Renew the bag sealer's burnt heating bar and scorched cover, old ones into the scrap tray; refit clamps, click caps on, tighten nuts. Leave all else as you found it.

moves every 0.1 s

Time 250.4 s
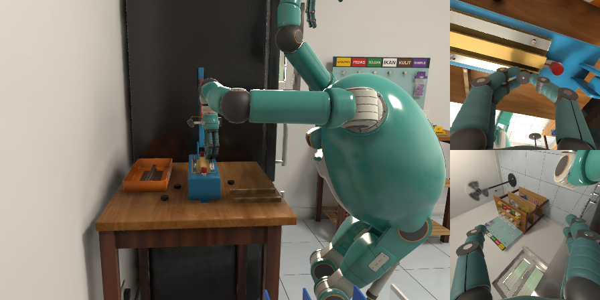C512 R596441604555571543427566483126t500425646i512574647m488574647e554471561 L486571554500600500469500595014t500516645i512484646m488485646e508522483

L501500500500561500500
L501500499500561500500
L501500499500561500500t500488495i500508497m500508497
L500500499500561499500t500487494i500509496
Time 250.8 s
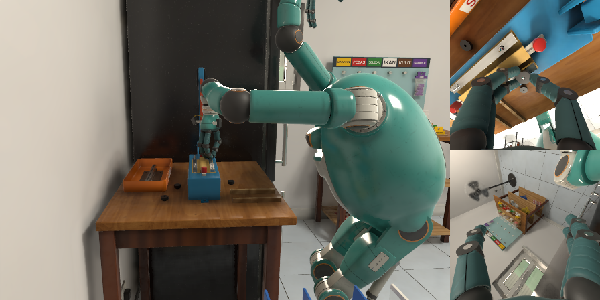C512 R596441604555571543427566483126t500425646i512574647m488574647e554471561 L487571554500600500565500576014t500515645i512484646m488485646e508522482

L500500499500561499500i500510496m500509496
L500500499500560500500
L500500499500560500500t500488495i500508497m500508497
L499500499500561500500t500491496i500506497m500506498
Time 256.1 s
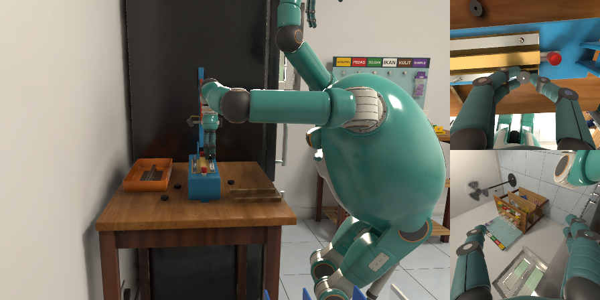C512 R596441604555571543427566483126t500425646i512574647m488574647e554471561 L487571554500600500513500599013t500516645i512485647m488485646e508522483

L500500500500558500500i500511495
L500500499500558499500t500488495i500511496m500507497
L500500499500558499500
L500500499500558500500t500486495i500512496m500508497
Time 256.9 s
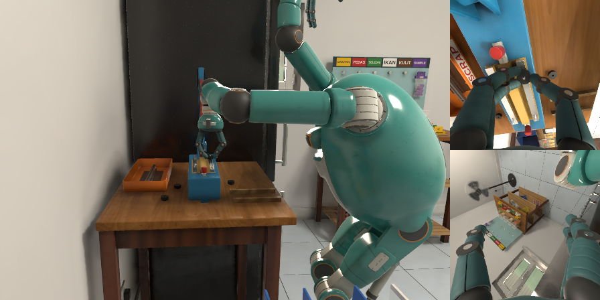C512 R596441604555572543427566483126t500425646i512574647m488574647e554471561 L487571553500600500596500472014t500516645i512485646m488486645e508522482

L499500500501558500500t500482492i500515494m500511496
L499500500500559500500t500480490i500517493m500513495
L499500500500557500500m500512495
L500500501500538500500t500481491i500516494
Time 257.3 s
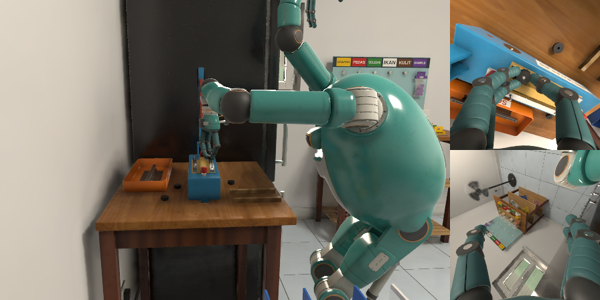C512 R596441604555572543427566483126t500425646i512574647m488574647e554471561 L487571553500600500546500411013t500516645i512485646m488486645e508522482

L500500501m500511496
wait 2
L500499501t500489496i500509497m500506498
Lt500499500i500501500m500501500
Lt500501500i500499500m500499500
Lt500502500i500497500m500497500
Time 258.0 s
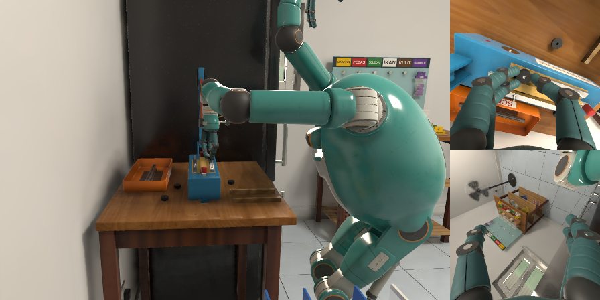C512 R596441604555571543427566483126t500425646i512574647m488574647e554471561 L487571553500600500541500409016t500518646i512484647m488486646e508522482

Lt500503499i500497499m500496499
L501500501500501500500t500504499i500494499m500494500
Lt500505500i500495500m500493501
L501493499500489500500t500503500
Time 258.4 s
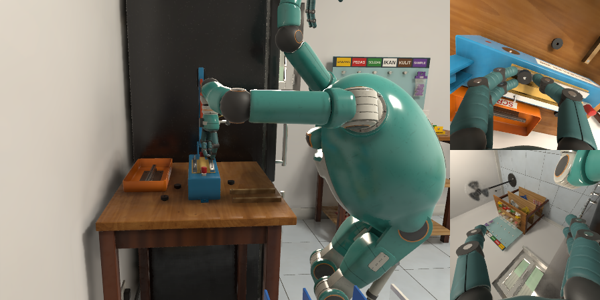C512 R596441604555572543427566483126t500425646i512574647m488574647e555471561 L487571553500600500540500409025t500522645i512479646m488480646e508522482

L502483498500471500500m500497501
L508480494500456500500
L516483490500448500500e502479487
L523489486500445500500e505467479
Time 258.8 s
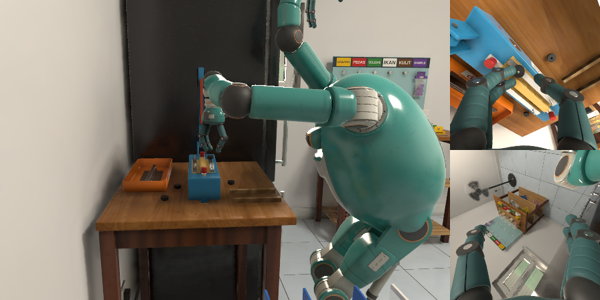C512 R596441604555571543427566483126t500425646i512574647m488574647e554471561 L490564551500600500584500445029t500523645i512478647m488477647e509517479

L527495483500445500500e506472476
L529502481500444499500e505487477
L526509483500442499500e504496480
L520516488500441500500e502504487
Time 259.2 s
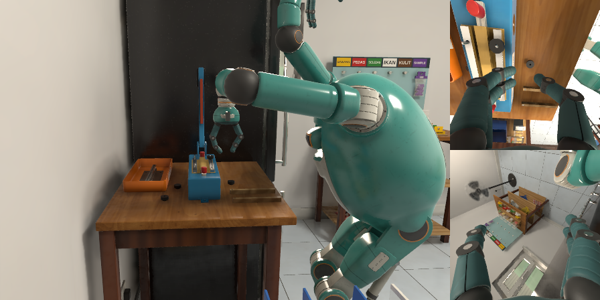C512 R596441604555571543427566483126t500425646i512574647m488574647e554471561 L502565543500600500597500525029t500524645i512478647m488477647e511509469

L511526493500441500500e500512492
L505534497500441499500e498519498
L501536499500443500500e498518500
L500533500500450500500e498515502
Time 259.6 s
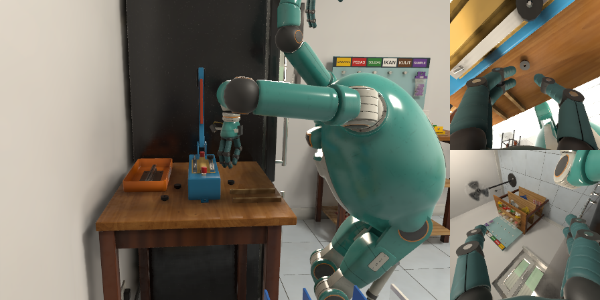C512 R596441604555571543427566483126t500425646i512574647m488574647e554471561 L505578541500600500544500590029t500524645i512478647m488477647e511515467

L500524500500463500500
L501515500500477500500
L500507500500488500500
L500503500
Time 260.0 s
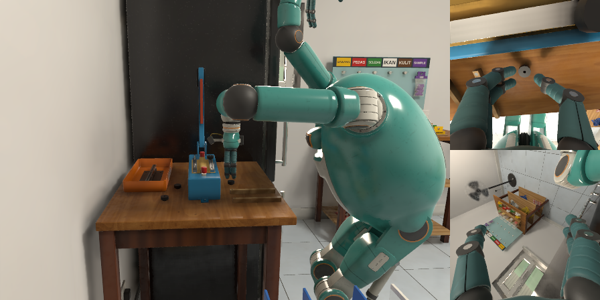C512 R596441604555572543427566483126t500425646i512574647m488574647e555471561 L505585541500600500506500600029t500524645i512478647m488477647e510519467

L500501500500499500500
hold
hold
L500507500
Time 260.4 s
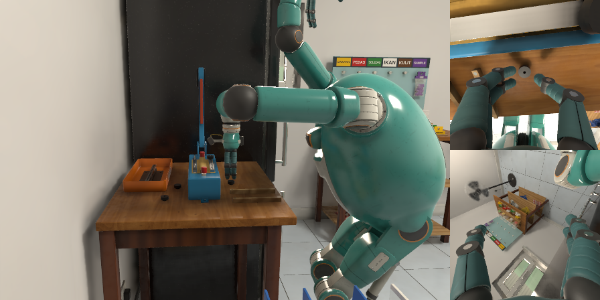C512 R596441604555572543427566483126t500425646i512574647m488574647e555471561 L505586542500600500505500600029t500524645i512478647m488477647e510519467

L501514501t500497500i500504500m500504500
L501516500t500496500i500505500m500505500
L500512500i500505500m500505500
L500507500t500496500i500505500m500505500
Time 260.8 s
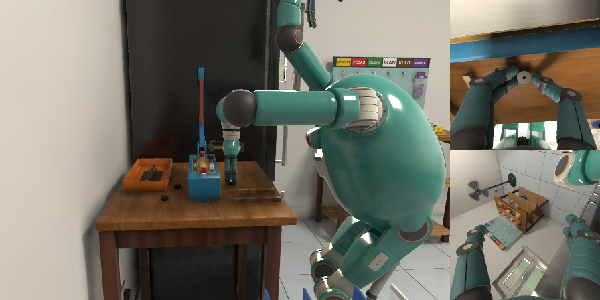C512 R596441604555571543427566483126t500425646i512574647m488574647e555471561 L505592542500600500505500600021t500520645i512482647m488482647e510522468

Lt500496500i500504500m500504500
L500500500t500496500
Lt500496499i500504499m500504499
Lt500491496i500508497m500508497
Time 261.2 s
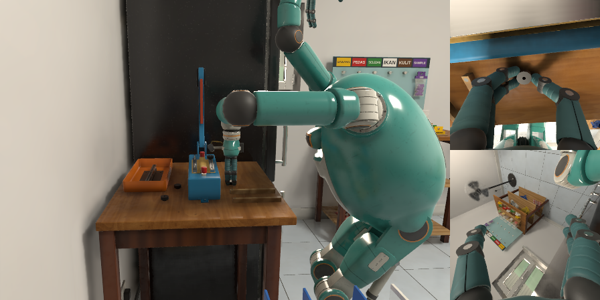C512 R596441604555571543427566483126t500425646i512574647m488574647e555471561 L505592542500600500505500600017t500518645i512484647m488483647e510523468

Lt500486494i500511495m500512495
Lt500487494
Lt500487495i500511496m500512496
L500497500m500511496
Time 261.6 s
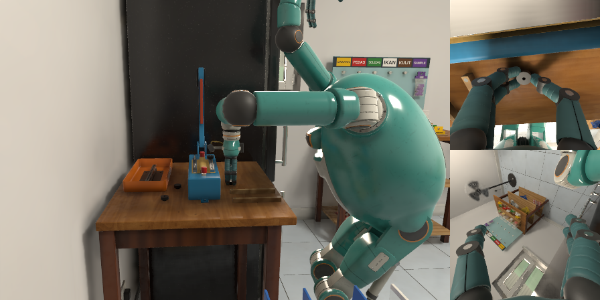C512 R596441604555571543427566483126t500425646i512574647m488574647e555471561 L505592542500600500505500600014t500517644i512485646m488485646e510523468

L500484500t500487495
L500468500
L499453500
L498446501500497500500
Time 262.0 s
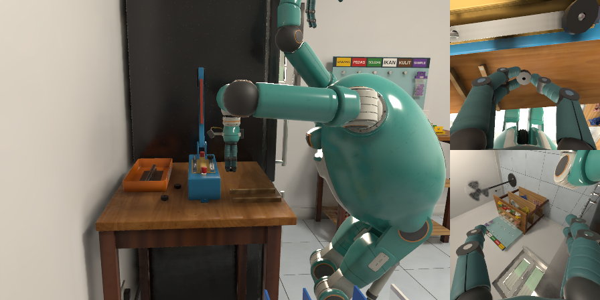C512 R596441604555571543427566483126t500425646i512574647m488574647e555471561 L505576542500600500505500600014t500517645i512485646m488485646e510516467

L494450503499482500500e503471503
L488462504499465500500e503474506
L483478505500454500500
L481490505500448500500
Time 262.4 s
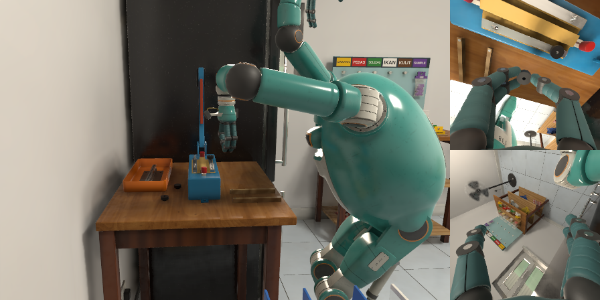C512 R596441604555571543427566483126t500425646i512574647m488574647e554471561 L500562543500600500453500588014t500517645i512485646m488485646e512506469

L481498505499446500500
L481499506499445501500
L481500506500444501500
L481500506500444501500e500493510
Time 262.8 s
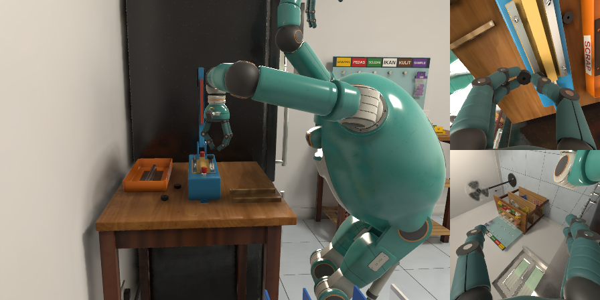C512 R596441604555571543427566483126t500425646i512574647m488574647e554471561 L492562546500600500403500526014t500517645i512485646m488485646e511505473

L481500505500445501500
L481499506500445501500
L481499506500445501500
L482499506500445501500
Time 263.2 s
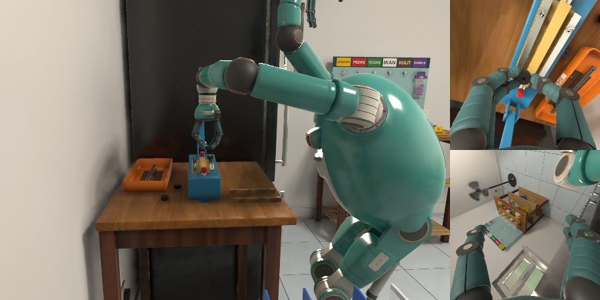C512 R596441604555572543427566483126t500425646i512574647m488574647e555471561 L483562548500600500415500447014t500517645i512485646m488485646e511503478

L481499505500445500500
L481500505500446500500
L482500505500448501500
L484499505500452501500
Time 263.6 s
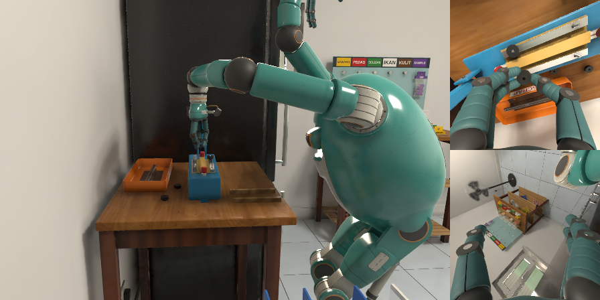C512 R596441604555571543427566483126t500425646i512574647m488574647e555471561 L476561550500600500478500403014t500517645i512485646m488485646e511502484

L488499504500464501500
L492500502500476501500
L496500501500487500500
L498500501500495500500
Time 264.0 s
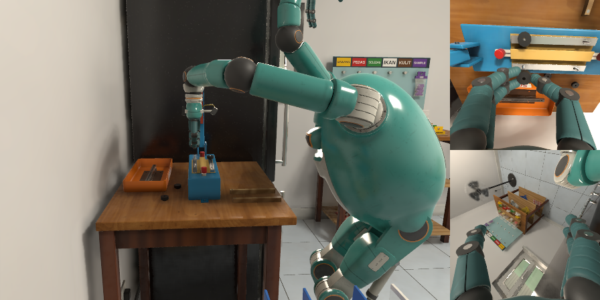C512 R596441604555571543427566483126t500425646i512574647m488574647e555471561 L473561551500600500509500400014t500517645i512485646m488485646e511502487

hold
L500500500
L500500500500500500500
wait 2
L501511500
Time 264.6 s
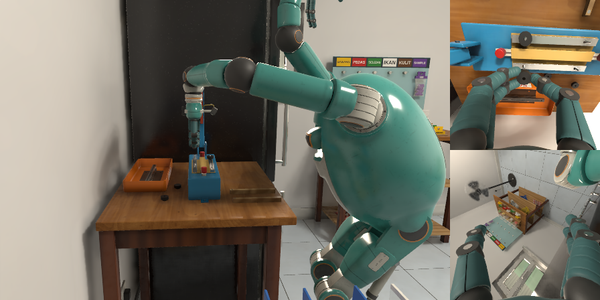C512 R596441604555571543427566483126t500425646i512574647m488574647e555471561 L472561552500600500510500400014t500517645i512485646m488485646e511502488

L501521500
L500522500e499507499
L500514500
L501507500
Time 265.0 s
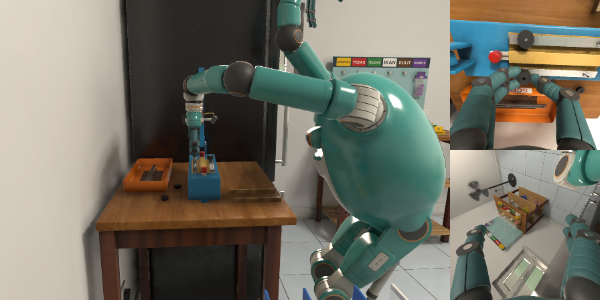C512 R596441604555571543427566483126t500425646i512574647m488574647e554471561 L473569551500600500510500400014t500517645i512485646m488485646e510505487

L501504500
hold
hold
L500504500
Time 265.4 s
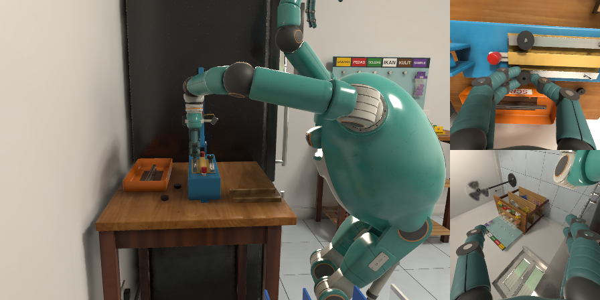C512 R596441604555571543427566483126t500425646i512574647m488574647e554471561 L473570552500600500510500400014t500517645i512485646m488485646e510505487

L500507500500504500500
L499506500500524500500
L499502500501546499500
L499502500500557499500
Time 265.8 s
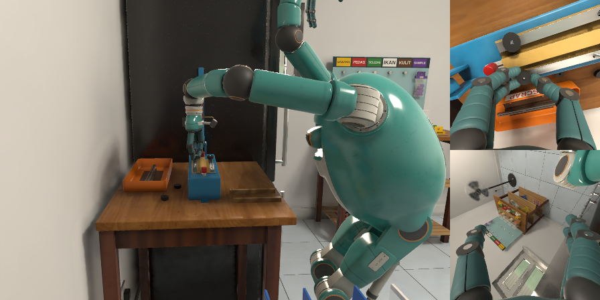C512 R597441604555572543427566483126t500425646i512574647m488574647e554471561 L472571552500600500465500406014t500517645i512485646m488486646e510507487

L499502501500560500500
L500502501500560500500
L500502501500561500500
L500502501500560500500
